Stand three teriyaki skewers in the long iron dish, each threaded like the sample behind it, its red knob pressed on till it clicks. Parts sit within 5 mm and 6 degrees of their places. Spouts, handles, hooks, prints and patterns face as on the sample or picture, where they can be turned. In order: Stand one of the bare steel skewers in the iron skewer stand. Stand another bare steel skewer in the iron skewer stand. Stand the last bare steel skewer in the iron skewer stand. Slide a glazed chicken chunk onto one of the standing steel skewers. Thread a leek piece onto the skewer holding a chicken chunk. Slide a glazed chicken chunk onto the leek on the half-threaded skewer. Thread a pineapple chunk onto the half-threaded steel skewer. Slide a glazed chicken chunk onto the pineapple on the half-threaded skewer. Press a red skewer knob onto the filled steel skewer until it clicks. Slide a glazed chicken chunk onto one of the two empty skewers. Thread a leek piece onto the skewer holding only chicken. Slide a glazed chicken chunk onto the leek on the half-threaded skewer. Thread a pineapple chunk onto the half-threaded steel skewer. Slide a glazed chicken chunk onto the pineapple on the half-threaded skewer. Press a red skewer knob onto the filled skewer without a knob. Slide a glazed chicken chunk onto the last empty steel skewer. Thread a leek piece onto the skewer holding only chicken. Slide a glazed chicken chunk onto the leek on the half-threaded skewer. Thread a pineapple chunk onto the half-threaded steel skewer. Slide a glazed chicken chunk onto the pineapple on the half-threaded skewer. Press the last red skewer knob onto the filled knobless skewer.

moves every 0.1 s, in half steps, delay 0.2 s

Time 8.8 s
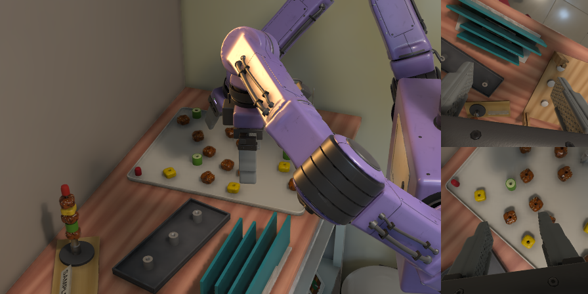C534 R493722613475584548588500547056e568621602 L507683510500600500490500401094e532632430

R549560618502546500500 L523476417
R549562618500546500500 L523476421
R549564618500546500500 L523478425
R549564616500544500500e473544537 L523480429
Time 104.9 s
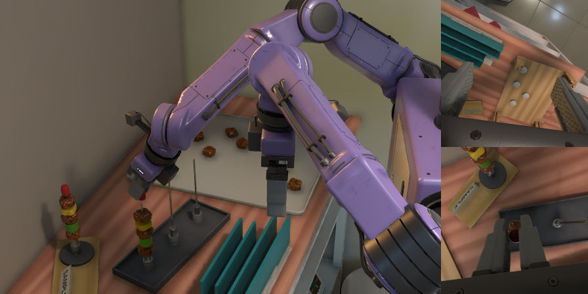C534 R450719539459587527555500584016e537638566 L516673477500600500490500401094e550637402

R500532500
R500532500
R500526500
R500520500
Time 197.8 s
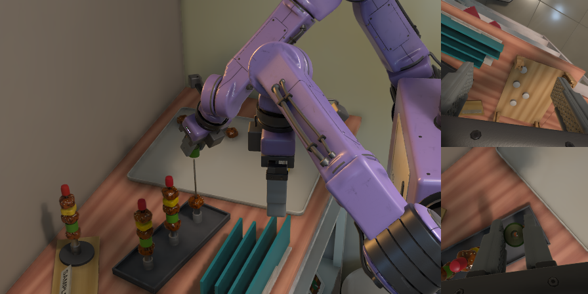C534 R476719578466584543578499562024e556620577 L516673477500600500490500401094e550637402

R500530500500498502500
R500542500
R500558500
R500580500498500500500e457532480
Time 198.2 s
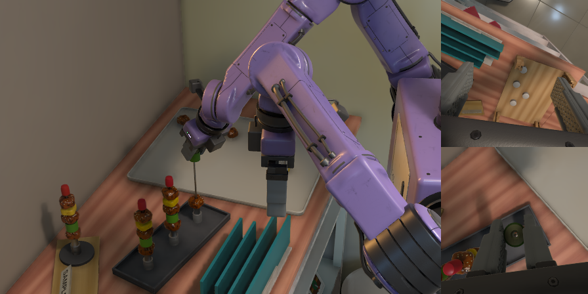C534 R476722578466584543578500563024e555621576 L516673477500600500490500401094e550637402

R500600500e447542474
R498610502e443550470
R500610502e445552464
R500594500
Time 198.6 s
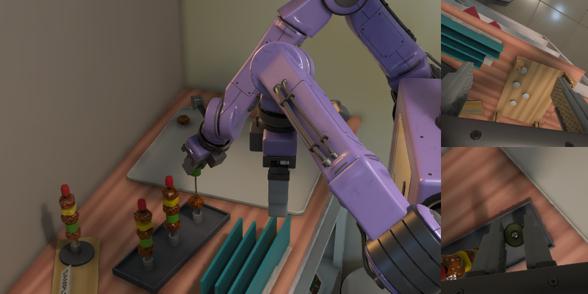C534 R476736578465584543578500563024e547627571 L517673477500600500490500401094e550637402

R502574500
R502548500
hold
hold
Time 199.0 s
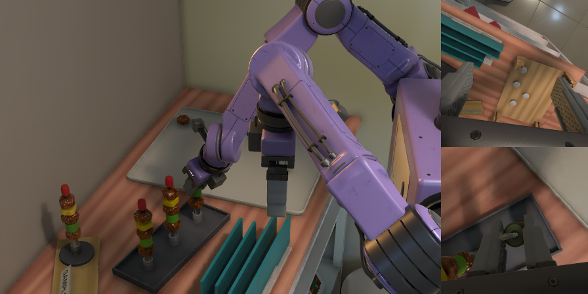C534 R476748578466584542578500563024e541633566 L517673477500600500490500401094e550637402

hold
R500508500
hold
R500508500500500498500
Re491506534
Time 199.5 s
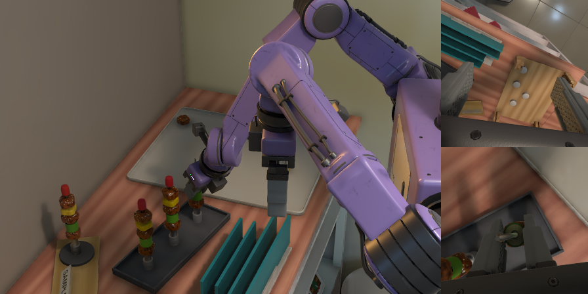C534 R476749578465584542578501563024e541633566 L517673477500600500490500401094e550637402

Re487510566
Re484518593
Re486526606
Re486536610
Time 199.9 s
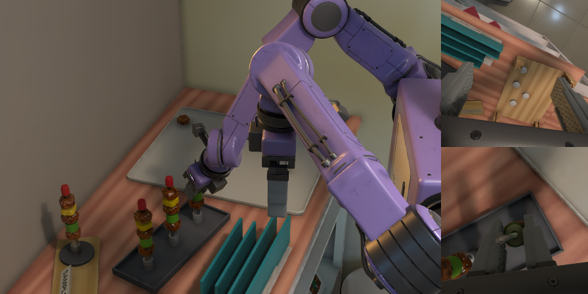C534 R476749578466584543578500563024e540634569 L517673476500600500490500401094e550637402

Re488544610
R498506504e490542592
Re496530560
hold
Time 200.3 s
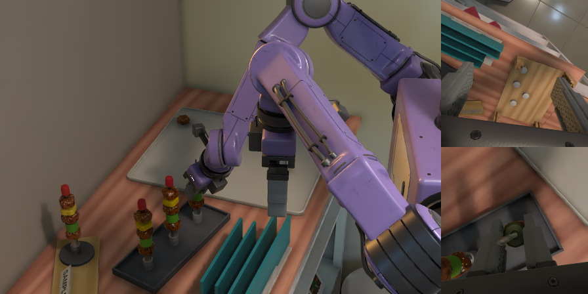C534 R476749578466584543578500563024e538638585 L517673477500600500490500401094e550637402

hold
hold
hold
R500504502500500500524
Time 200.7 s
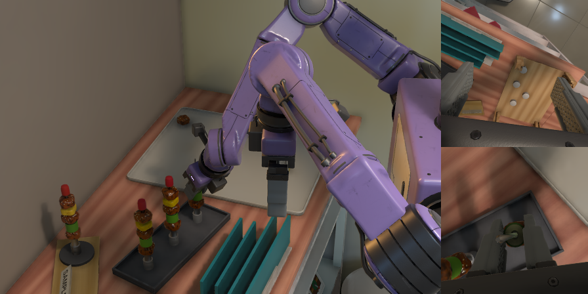C534 R476749578466584542578500563024e538641592 L517673477500600500490500401094e550637402

hold
hold
hold
R502496496
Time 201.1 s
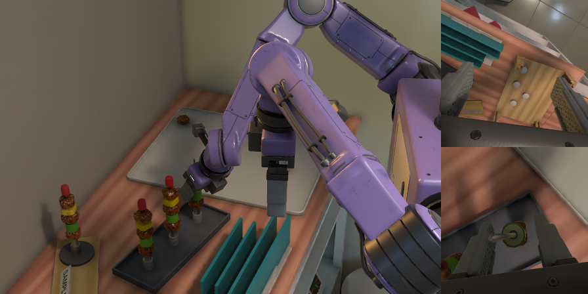C534 R476749578466584542578500563048e538642592 L516673477500600500490500401094e550637402

R511486486
R521472473
R538454455500502500500
R552440456500504500500e535452485
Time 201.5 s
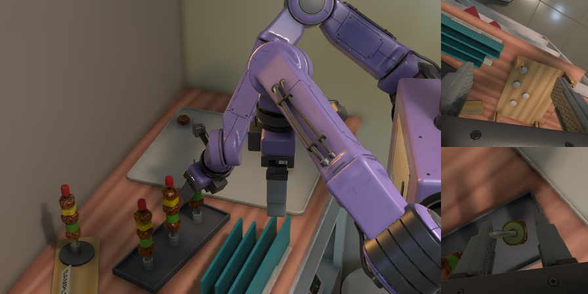C534 R476749577466584542578500563048e538641592 L516673477500600500490500401094e550637402

R567438487500506500500e548448508
R569448533500508500500e559454536
R559470584500510500500e560470562
R543492620500510498500e557488578
